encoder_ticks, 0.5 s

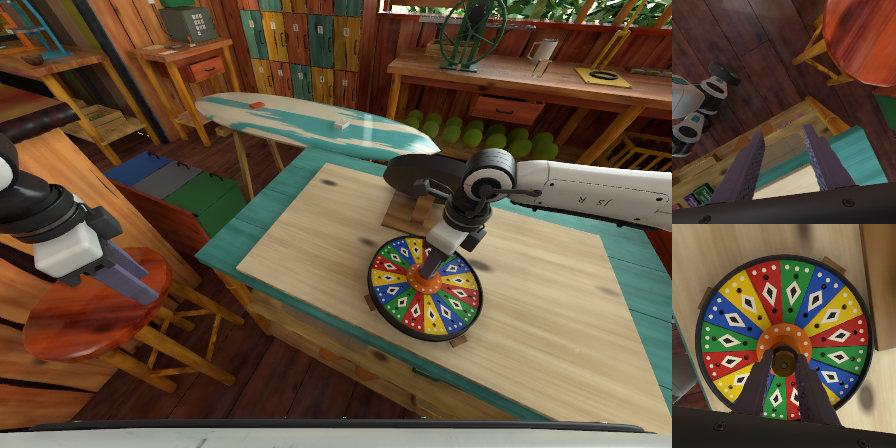R joints 88 52 -99 113 -95 81 19, 415 -219 100, 0 0 -100, 68 -73 0, 29. L joints 66 82 -58 128 92 -98 0, 330 348 183, 0 0 -100, 72 70 0, 50. Torso joints 391. Base. Head 0 49. Camera 148 0 557, 66 0 -75, 0 -100 0
3054,2635,924,3334,970,2971,2262,29,2795,2984,1383,3509,3096,936,2043,50,391,0,0,2048,2049,2603

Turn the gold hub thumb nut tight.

3042,2635,942,3333,965,2981,2986,0,2796,2984,1383,3509,3097,935,2043,50,390,0,0,2048,2049,2603
